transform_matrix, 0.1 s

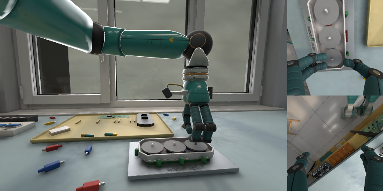R 347 -270 237, 0 0 -100, 0 100 0, 126, tips 0 -75 146, 12 74 147, -12 74 147. L 474 108 44, -5 -2 -100, 86 51 -5, 35, tips 0 26 130, 12 -26 131, -12 -26 131. Base. Head 34 6. Camera 164 52 183, 82 56 -10, 56 -83 0
right matrix: -1.000 0.000 0.002 0.347 0.000 1.000 0.000 -0.270 -0.002 0.000 -1.000 0.237; gripper: 0.126; thumb: 0.000 -0.075 0.146; index: 0.012 0.074 0.147; middle: -0.012 0.074 0.147
left matrix: -0.509 0.860 -0.048 0.474 0.861 0.509 -0.015 0.108 0.011 -0.049 -0.999 0.044; gripper: 0.035; thumb: 0.000 0.026 0.130; index: 0.012 -0.026 0.131; middle: -0.012 -0.026 0.131
base: 0.000 0.000 0.000
head: 0.598 0.099

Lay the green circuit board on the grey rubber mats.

right matrix: -1.000 0.000 0.002 0.347 0.000 1.000 -0.001 -0.270 -0.002 -0.001 -1.000 0.237
left matrix: -0.623 0.780 -0.051 0.482 0.782 0.624 -0.015 0.147 0.020 -0.049 -0.999 0.059; gripper: 0.033; thumb: 0.000 0.022 0.130; index: 0.012 -0.023 0.131; middle: -0.012 -0.023 0.131
